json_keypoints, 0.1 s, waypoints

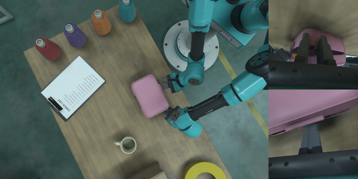R 645 58 66, 55 -32 -77, -51 -86 0, 0. L 729 159 47, -3 -53 -84, 100 -5 -1, 19. Camera 869 33 1128, -10 -8 -99, -68 74 1
{"right": {"points": [579.2, 96.3, 158.4, 649.9, 66.6, 65.6, 639.8, 49.3, 65.5]}, "left": {"points": [732.5, 222.6, 148.3, 748.2, 157.5, 46.9, 708.9, 159.6, 47.1]}}

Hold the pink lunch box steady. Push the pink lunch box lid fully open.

{"right": {"points": [614.3, 87.0, 208.2, 684.6, 58.2, 114.8, 674.5, 40.9, 114.7]}, "left": {"points": [733.1, 222.0, 144.0, 748.4, 157.5, 42.1, 708.9, 159.7, 42.5]}}
